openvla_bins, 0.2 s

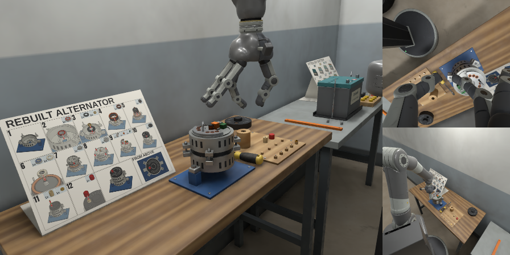R 165 -77 798, 7 95 31, -98 12 -16, 26, tips 0 -26 176, 30 123 159, 0 23 178, -30 123 159. Base. Camera 433, -7 -95 -31

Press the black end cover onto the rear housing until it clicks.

128 128 128 128 128 128 43 128 128 128 128 128 128 128 128 128 128 128 128 98 129 120
